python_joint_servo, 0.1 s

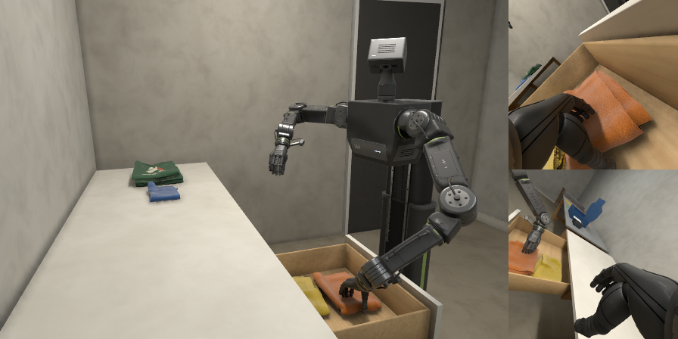R joints 98 84 -111 137 71 -31 11, 406 -193 1008, 14 15 -98, 66 72 21, 53, tips 13 7 105, 18 72 105, 3 73 105, -10 73 102, -24 75 92. L joints 23 50 -58 71 108 -57 -106, 372 271 678, -1 -6 -100, 12 99 -6, 73, tips 12 4 105, 18 -81 105, 4 -82 105, -10 -82 102, -23 -81 89. Torso joints 760. Base. Camera 1062 1063 1372, -38 -89 -24, -92 40 -2
right.servo_j([1.704, 1.457, -1.946, 2.384, 1.247, -0.546, 0.201])
right.gripper.move(0.053)
right.move_thumb(0.013, 0.007, 0.105)
right.move_index(0.018, 0.072, 0.105)
right.move_middle(0.003, 0.073, 0.105)
right.move_ring(-0.010, 0.073, 0.102)
right.move_little(-0.024, 0.075, 0.092)
left.servo_j([0.403, 0.870, -1.021, 1.239, 1.877, -0.995, -1.858])
left.gripper.move(0.073)
left.move_thumb(0.012, 0.004, 0.105)
left.move_index(0.018, -0.081, 0.105)
left.move_middle(0.004, -0.082, 0.105)
left.move_ring(-0.010, -0.082, 0.102)
left.move_little(-0.023, -0.081, 0.089)
torso.move(0.760)
base.move(0.000, 0.000, 0.000)

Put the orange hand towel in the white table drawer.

right.servo_j([1.704, 1.457, -1.946, 2.383, 1.248, -0.546, 0.200])
right.gripper.move(0.054)
right.move_thumb(0.013, 0.006, 0.105)
right.move_little(-0.024, 0.076, 0.092)
left.servo_j([0.405, 0.866, -1.031, 1.257, 1.852, -0.977, -1.824])
left.gripper.move(0.076)
left.move_index(0.018, -0.082, 0.105)
left.move_middle(0.004, -0.086, 0.105)
left.move_ring(-0.010, -0.083, 0.102)
left.move_little(-0.023, -0.084, 0.088)
